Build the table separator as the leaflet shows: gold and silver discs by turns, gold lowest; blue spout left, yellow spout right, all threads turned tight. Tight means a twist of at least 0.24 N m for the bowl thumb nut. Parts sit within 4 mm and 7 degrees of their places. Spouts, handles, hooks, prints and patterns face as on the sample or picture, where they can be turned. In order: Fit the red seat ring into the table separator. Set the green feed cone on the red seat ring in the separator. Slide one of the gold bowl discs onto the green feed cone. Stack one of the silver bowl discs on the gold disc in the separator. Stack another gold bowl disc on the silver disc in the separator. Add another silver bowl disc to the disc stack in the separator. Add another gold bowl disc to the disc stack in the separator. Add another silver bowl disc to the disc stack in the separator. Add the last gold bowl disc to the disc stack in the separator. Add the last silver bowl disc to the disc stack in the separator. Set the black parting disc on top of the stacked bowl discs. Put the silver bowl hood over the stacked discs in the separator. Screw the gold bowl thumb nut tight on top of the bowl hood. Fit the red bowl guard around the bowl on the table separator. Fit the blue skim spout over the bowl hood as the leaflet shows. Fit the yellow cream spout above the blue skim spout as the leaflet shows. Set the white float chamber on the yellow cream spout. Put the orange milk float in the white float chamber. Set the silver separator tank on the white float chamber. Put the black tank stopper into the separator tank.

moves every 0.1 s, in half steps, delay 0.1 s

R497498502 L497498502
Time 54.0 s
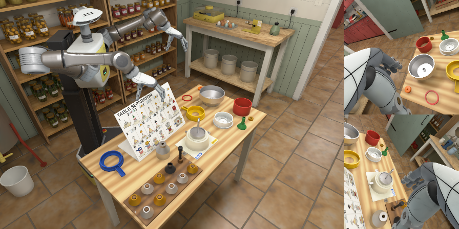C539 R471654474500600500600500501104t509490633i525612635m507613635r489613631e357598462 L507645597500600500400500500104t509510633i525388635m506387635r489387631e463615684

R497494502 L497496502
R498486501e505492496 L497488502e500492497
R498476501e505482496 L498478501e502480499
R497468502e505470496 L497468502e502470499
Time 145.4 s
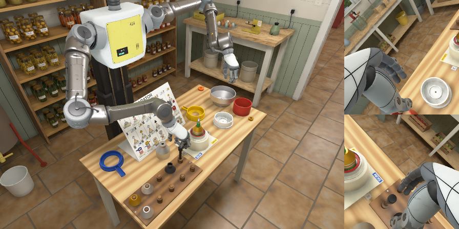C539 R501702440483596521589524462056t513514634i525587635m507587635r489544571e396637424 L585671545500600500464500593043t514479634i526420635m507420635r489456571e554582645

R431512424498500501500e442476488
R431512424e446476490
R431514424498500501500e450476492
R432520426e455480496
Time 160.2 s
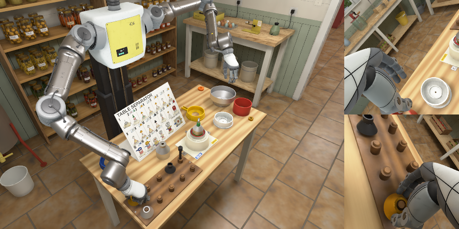C539 R454734388477597510597524494042t513520634i526576635m507580635r489544568e379632423 L584671545501600500464500593043t514479634i526420635m507420635r489456571e554582645

R498482501t500506500m500497500r500500497
R500468503t500506500r500501498
R504456505t500505499m500496499r500501498e493472490
R516450518t500506499i500497500m500495499e495468489
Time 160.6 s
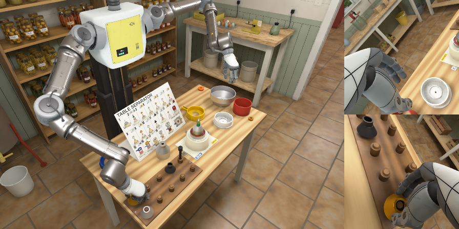C539 R454730388477597510597524494039t514521634i526574635m507580636r489544565e377628421 L584671545501600500464500593043t514479634i526420635m507420635r489456571e554582645

R534448540502500499500t500506499r500501499
R548450556t499506499
R556454568503502498500t499506500
R560458573t499506500
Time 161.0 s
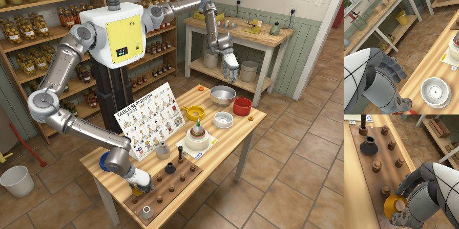C539 R463719397478597511597523494039t514521634i526573635m507579636r489545563e376624420 L584671545501600500464500593043t514479634i526420635m507420635r489456571e554582645

R562460572t499506499
R563462573t499506499
R563464573502500499500t499506499
R563464573t499506499e543506498
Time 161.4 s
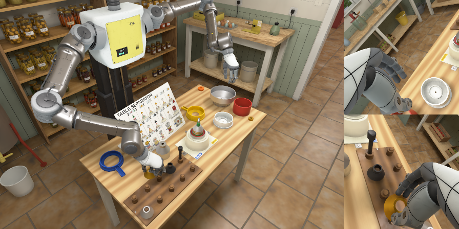C539 R476711413478597512597523493039t514521634i526573635m507579636r489545563e382625419 L584671545501600500464500593043t514479634i526420635m507420635r489456571e554582645

R563464573503500498500t499506499e548504498
R563464573t499506499i500499500
R562466572t499506499
R562464572503498498500t499506499
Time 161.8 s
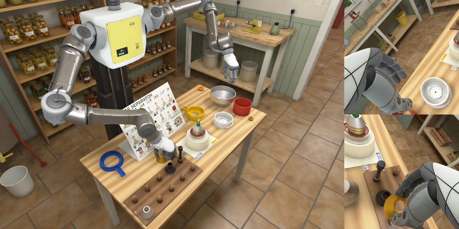C539 R491703429479597513597522493039t514521634i526573635m507579636r489545563e392627419 L585671545501600500464500593043t514479634i526420635m507420635r489456571e554582645

R562464572t499506499
R561464574502500499500t499506499
R561464574t498506499
R562464572502500499500t498506499
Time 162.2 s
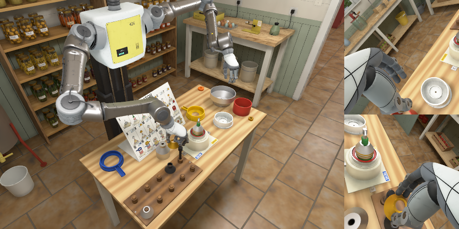C539 R504696445480597514597521494039t514521634i526573635m507579636r489545563e405629422 L585671545501600500464500593043t514479634i526420635m507420635r489456571e554582645

R562464572503500498500t498506499
R562464572t498506499e576498519
R562464572t498506499e578496523
R563468573500500497500t498506499e579498527
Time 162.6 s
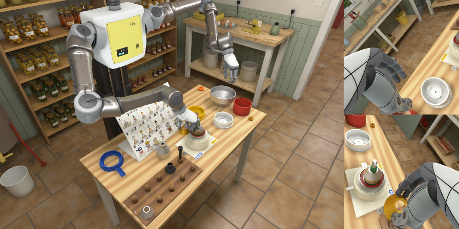C539 R518688461480597516598521494039t514521634i526573635m507579636r489545563e421629426 L585671545501600500464500593043t514479634i526420635m507420635r489456571e554582645

R561474574t498506499
R559484571t498506499
R554500565503500498500t498506499
R541512550t498506499
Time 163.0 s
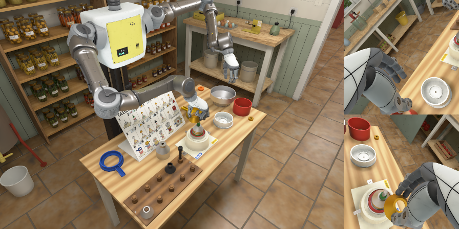C539 R532684477481597516598520494039t514521634i526574635m507579636r489545563e437631434 L585671545501600500464500593043t514479634i526420635m507420635r489456571e554582645

R519520526t498506499
R503518508t498506499
Rt498506499
Rt498506499
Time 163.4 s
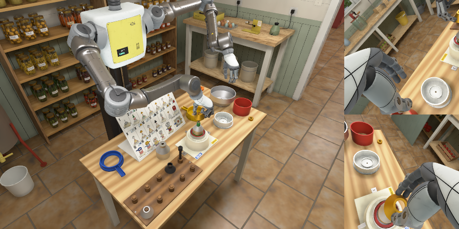C539 R537688482481597517598520494039t514521634i526573635m507579636r489545563e440633437 L585671545501600500464500593043t514479634i526420635m507420635r489456571e554582645

Rt498506499
Rt497506499
R498502501501500502500t497506499
R498508501501500504500t497506499
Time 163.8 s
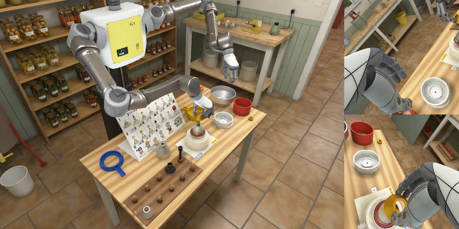C539 R537688482482597517598520495039t514521634i526573635m507579636r489545563e440633437 L585671545501600500464500593043t514479634i526420635m507420635r489456571e554582645

R497526502502500506500t497506499
R496552501t497506499
R497562500t497506499
R497554500t497506499
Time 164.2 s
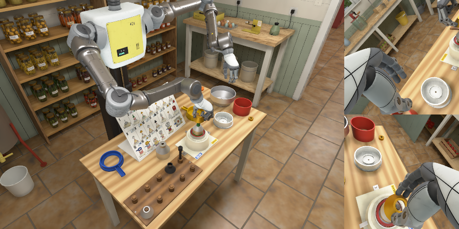C539 R537697483478596519597523495039t514521634i526573635m507579636r489545563e440637440 L585671545501600500464500593043t514479634i526420635m507420635r489456571e554582645

R497540500t497506499
R496530501t497506499
R497524502t497506499
R497518500t497506499
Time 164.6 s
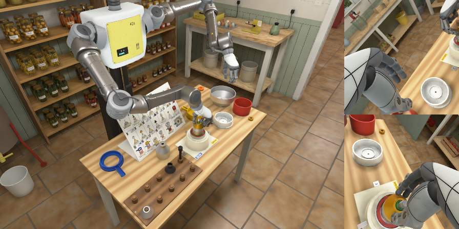C539 R537705483478596519597523495039t514521634i526573635m507579636r489545563e440642443 L585671545501600500464500593043t514479634i526420635m507420635r489456571e554582645

R497512500t499503500i500499500m500498500e505500504
R497506500t500501500i500499500m500499500
Rt500499500i500501500m500501500
hold
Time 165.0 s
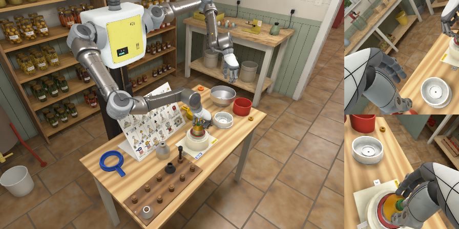C539 R537708483479596518597523495040t514520635i526574636m507580636r489545563e440642443 L585671545501600500464500593043t514479634i526420635m507420635r489456571e554582645

Rt500499500i500502500m500502500
Rt500499500i500502500m500502500
Rt499495500i500505500m500506500
Ri500509500m500505500r500499504
Rt500498500m500502500r500499505
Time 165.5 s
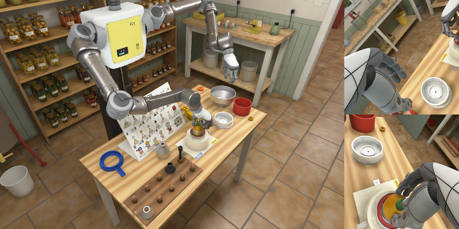C539 R537708483478596518597523495050t513516634i526580636m507585636r489545564e440642443 L585671545501600500464500593043t514479634i526420635m507420635r489456571e554582645

Rt500501500r500499506
R498494501r500499504
R498484501
R497470500i499500500
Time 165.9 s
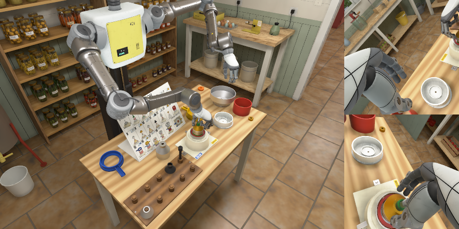C539 R537707483479596518597523495051t513517634i526584636m507585636r489544570e440641443 L585671545501600500464500593043t514479634i526420635m507420635r489456571e554582645

R494454499500502500500r500500501
R491440491500504500500t500499500i500502500m500501500
R481428474498508501500t500497500i500503500m500502500
R466428453497510502500
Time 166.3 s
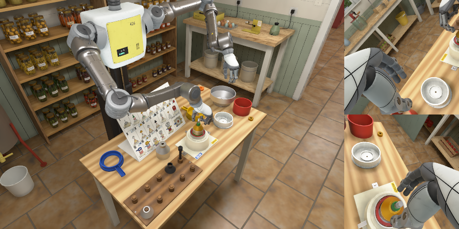C539 R535695480479596518597523491053t513516634i526586636m507586636r489543571e438636438 L585671545500600500464500593043t514479634i526420635m507420635r489456571e554582645

R454452432498510501500
R445482417498508501500e442478458
R441506412498508501500e439484463
R442518413498506501500
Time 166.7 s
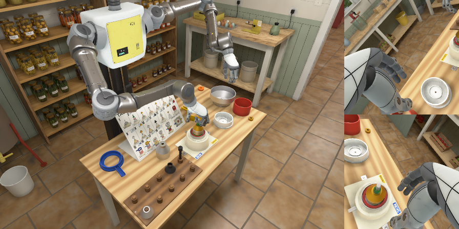C539 R525690463480596518596523484056t513514634i525587636m507587636r489544571e426631428 L584671545501600500464500593043t514479634i526420635m507420635r489456571e554582645

R444526415498506501500
R445532417498506501500
R445532417498506501500
R445532417498506501500
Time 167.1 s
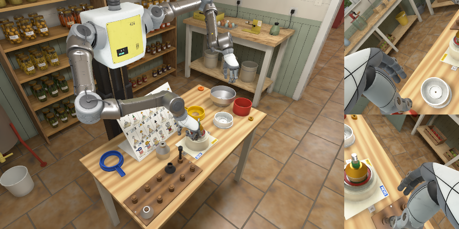C539 R513696445480596518595523480056t513514634i525587636m507587636r489544571e412631424 L585671545500600500464500593043t514479634i526420635m507420635r489456571e554582645

R445532417498508501500
R445532417498508501500
R445532417498506501500e457492492
R445532417497506500500e463490493
